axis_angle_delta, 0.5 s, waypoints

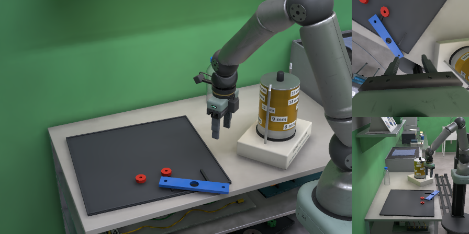R 225 -361 908, 1 -2 -100, -80 -60 0, 61. Camera 820 860 1761, -30 -81 -51, -93 36 -2

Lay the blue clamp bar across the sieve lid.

position: 7.9 4.2 -11.0; rotation: 0.02 0.02 1.00 24.9
